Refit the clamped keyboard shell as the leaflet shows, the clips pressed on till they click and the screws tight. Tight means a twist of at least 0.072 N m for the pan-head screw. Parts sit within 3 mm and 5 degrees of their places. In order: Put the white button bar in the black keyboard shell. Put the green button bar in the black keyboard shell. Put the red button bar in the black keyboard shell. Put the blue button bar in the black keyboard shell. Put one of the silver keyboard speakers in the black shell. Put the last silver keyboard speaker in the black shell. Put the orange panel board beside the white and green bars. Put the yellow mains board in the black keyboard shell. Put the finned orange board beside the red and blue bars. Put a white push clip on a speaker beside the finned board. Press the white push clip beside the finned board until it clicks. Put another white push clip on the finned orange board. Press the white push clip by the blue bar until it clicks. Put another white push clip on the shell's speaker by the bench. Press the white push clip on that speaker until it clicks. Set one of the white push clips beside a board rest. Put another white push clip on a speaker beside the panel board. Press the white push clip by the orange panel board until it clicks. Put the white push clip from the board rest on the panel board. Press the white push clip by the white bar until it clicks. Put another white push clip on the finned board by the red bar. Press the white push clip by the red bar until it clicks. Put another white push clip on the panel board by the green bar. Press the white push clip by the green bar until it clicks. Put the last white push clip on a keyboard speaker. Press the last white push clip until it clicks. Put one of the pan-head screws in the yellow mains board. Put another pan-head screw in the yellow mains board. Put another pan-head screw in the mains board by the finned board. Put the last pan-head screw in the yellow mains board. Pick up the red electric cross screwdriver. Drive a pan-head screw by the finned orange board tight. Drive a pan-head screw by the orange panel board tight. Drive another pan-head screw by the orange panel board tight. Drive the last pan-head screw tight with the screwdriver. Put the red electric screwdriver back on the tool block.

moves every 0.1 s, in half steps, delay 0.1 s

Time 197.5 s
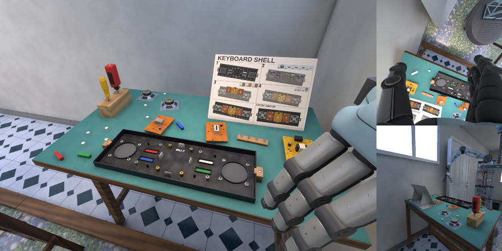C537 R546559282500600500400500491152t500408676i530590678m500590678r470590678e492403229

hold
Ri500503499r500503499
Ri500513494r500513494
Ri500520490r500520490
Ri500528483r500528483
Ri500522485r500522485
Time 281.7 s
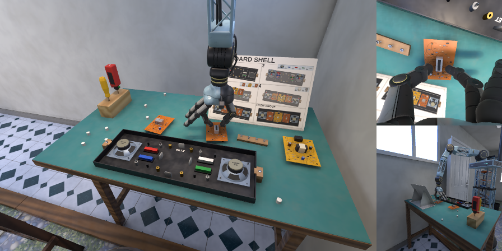C537 R522616410500600500400500507029t500473676i530625657m500525678r470625657e504441368

R500522500
R500526500500502500500
R500524500t500501500m500499500
R500514500t500505500m500496500
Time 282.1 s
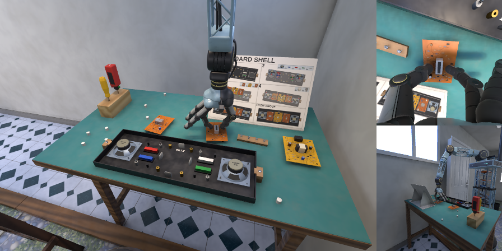C537 R522621410500600500400500508029t500473676i530625657m500525678r470625657e504445368

hold
R500500500t500505500m500496500
Rt500505500m500496500
Rt500505500m500496500
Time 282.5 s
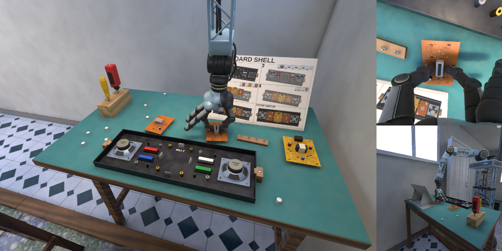C537 R522622410500600500400500508020t500478676i530625657m500521678r470625657e504446368

Rm500496500
Rt500501499i500499501m500497499
Rt500506498i500496504m500489496r500495504
Rt500511495i500493506m500482492r500493506
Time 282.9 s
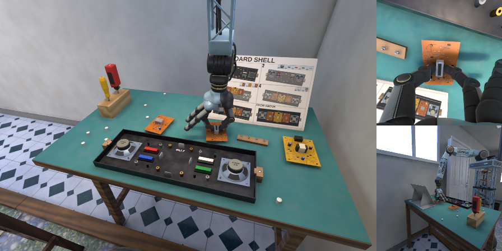C537 R522622410500600500400500508014t500480676i530624657m500518678r470624657e504446369

Rt500512495i500492507m500481492r500492506
R500496500t500513495i500490508m500481492r500492506
R498478499i500493505r500492506
R497456495i500494504r500492505
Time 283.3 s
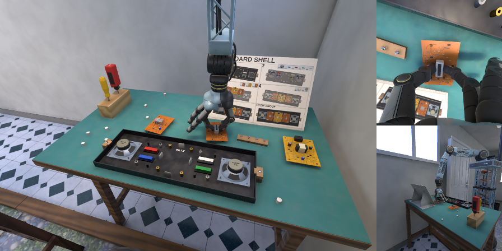C537 R522620410500600500400500508012t500481675i530613667m500517677r470614665e504444368

R492438475500502500500i500496503r500492505
R484430450500506500500i500495503r500492505
R476438426500510500500r500492504
R469454409499512502500i500498501r500492504
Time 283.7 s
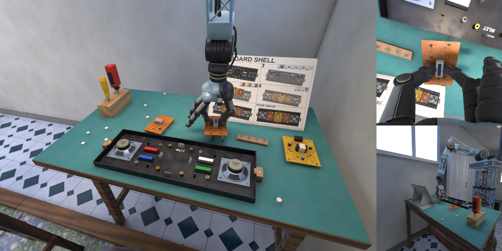C537 R519607400501600501401501512012t500481675i530606671m500517677r470604671e502428366

R465470401499514502500i500497502r500493504
R465482398499514502500i500496502
R463496397499512502500i500497502r500495503
R465510401497512500500
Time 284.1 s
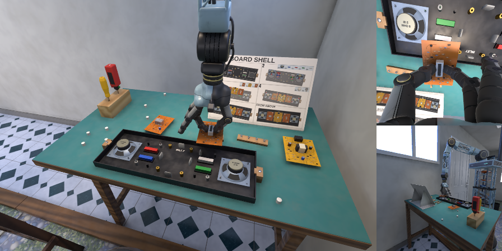C537 R511602378500600501403500522012t500481675i530603673m500517677r470597675e501418364

R469532412497510500500i500498501
R475550430499508502500i500499500
R486552457
R496546483i500499500
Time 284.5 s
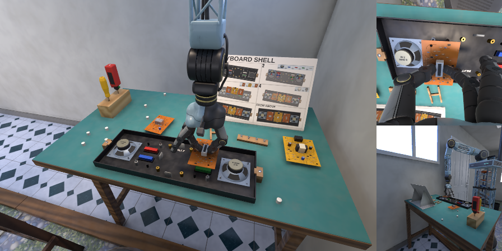C537 R506611363500600500404499528012t500481675i530601674m500517677r470595676e501426367

R498526499498500499500i500497501
R499508502
Ri500496502
Ri500496502
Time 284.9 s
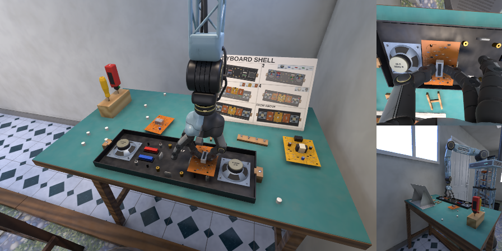C537 R506615362500600500404500528012t500481675i530598675m500517677r470595676e501430369

hold
R502506501
R500512500
R500518500
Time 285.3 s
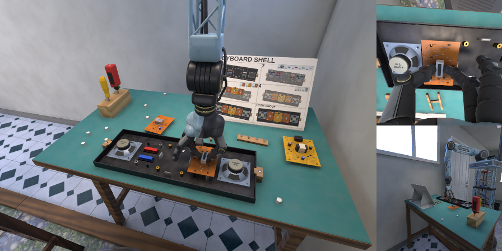C537 R506616362500600500404500528012t500481675i530595676m500517677r470595676e501432369

R500518500
R499514502
R500512500t500509497m500486495
R500508500t500503499m500495499
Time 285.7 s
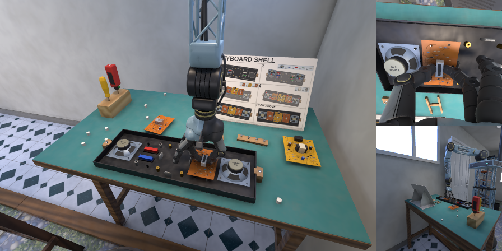C537 R506620362500600500404500528012t500481675i530595676m500517677r470595676e501435370

R500504500t500499500m500501500
hold
Rt500499500
Rt500499500m500501500
Rt500498500
Rt500498500m500502500
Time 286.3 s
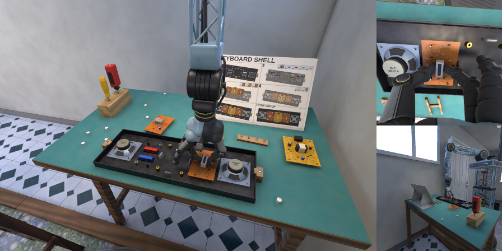C537 R506620362500600500404500528018t500479675i530595676m500520678r470595676e501435371

Rt500498500
R500498500t500498500
R500480500
R503460500t500498500i500508496m500501500r500508496
R522446502t500494500i500517491m500505500r500517491
R543442507t500491500i500517490m500509500r500517490
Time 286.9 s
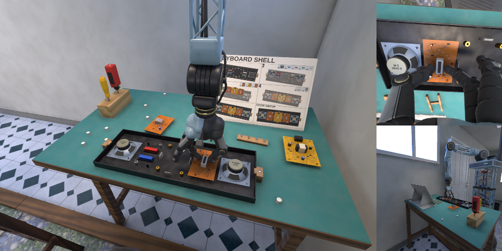C537 R506614363500600500404500528021t500477675i530599675m500521678r470599674e501428368

R569448511500500500500t500489500i500515490m500511500r500516489
R587458515i500512491r500514489
R597468515i500511491r500511492
R599476515i500508493r500507495e544498412
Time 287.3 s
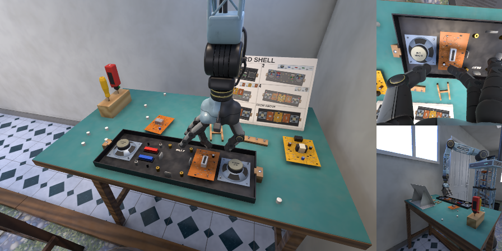C537 R522604365501600500404501528042t500466675i530618662m500532678r470619661e510420349

R602484515r500503497
R601488516
R601492516r500501499
R601494513r500503497
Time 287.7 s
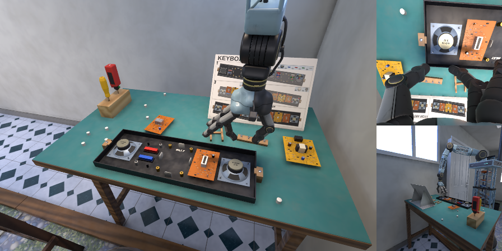C537 R545600369500600499404500528045t500465675i530624657m500533678r470621661e518425333

R601498513r500503497
R601502513r500505496
R601504513r500503497
R601508516
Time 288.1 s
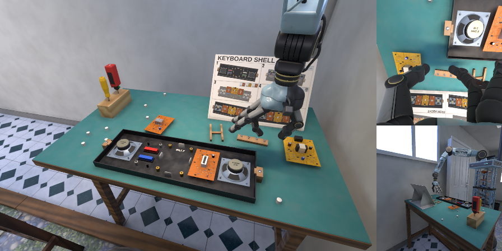C537 R567600372500600500404500528045t500465675i530624657m500533678r470621660e523436325

R599516515r500504496
R595526514r500503497
R586538512
R569548511501500498500
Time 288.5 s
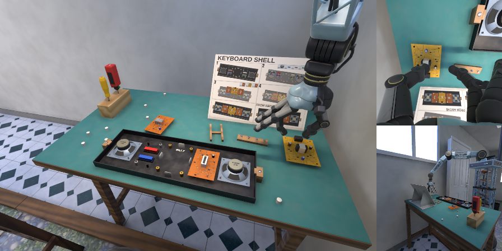C537 R588604375499600500404499528045t500465675i530624657m500533678r470620661e525456324

R540550508r500503497
R516542506
R503524503r500503497
Rr500503497
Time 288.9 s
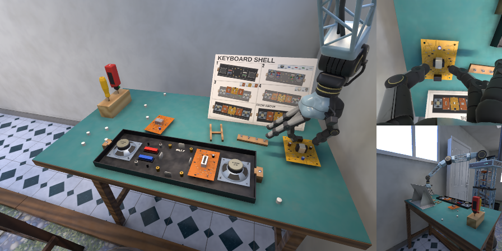C537 R596614376499600500404499529045t500465675i530624657m500533678r470618663e524470326

Rr500503497
hold
hold
R500500500
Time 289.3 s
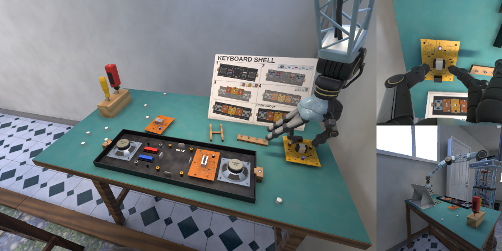C537 R596614376500600500404500528045t500465675i530624657m500533678r470616665e524469326

R500506500r500506495
R500514500500502500500
R499520502
R500524500r500505496
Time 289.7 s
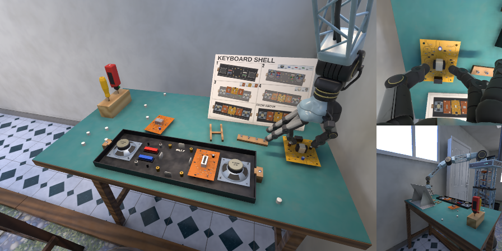C537 R596617376500600500404500529045t500465675i530624657m500533678r470618663e524472326

R500524500r500505496
R500520500r500505496
R500512500t500502500m500497500r500504496
R498508499t500504500m500496500
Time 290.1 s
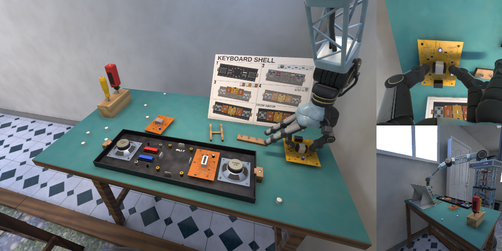C537 R596621376500600500404500529044t500465675i530624657m500533678r470623659e523477327

Rm500496500
Rt500504500m500496500
Rt500504500m500496500
R500500500m500496500
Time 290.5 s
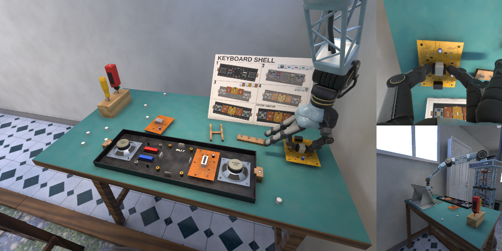C537 R596621376500600500404500529035t500470675i530624657m500528678r470621660e523477327

Rt500504500m500496500
Rm500501500
Rt500504499i500498502m500493498r500503497
Rt500509497i500494505m500484495r500499501
Rt500513495i500493506m500476491r500495504
R500488500i500492506m500478492r500493505
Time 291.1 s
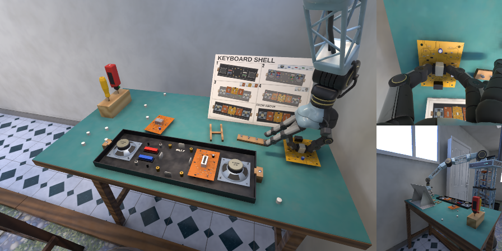C537 R596622376500600500404500529029t500472675i530621660m500525677r470619662e523477327

R500468500t500514496i500492506m500478492r500492506
R486450498i500492506r500492505
R460444498i500492505r500492505
R434444498i500492505r500493504
